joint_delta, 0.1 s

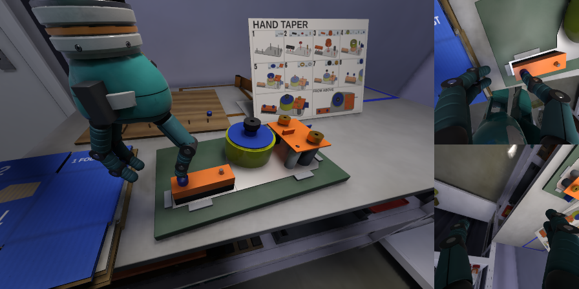R joints 96 86 -66 141 93 -91 8, 343 -250 274, 32 -12 -94, 35 94 0, 126, tips 0 -75 146, 12 74 147, -12 74 147. L joints 80 70 -86 142 -104 74 26, 266 186 88, 1 -2 -100, 43 -90 2, 53, tips 0 35 146, 12 -35 147, -12 -35 147. Torso joints 487. Base. Head 28 40. Camera 182 40 254, 68 36 -64, 47 -88 0

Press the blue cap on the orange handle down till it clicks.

R500501500500500500499500 L508489494495510513505508t500508503i500499500m500500500 B500500500 E500500
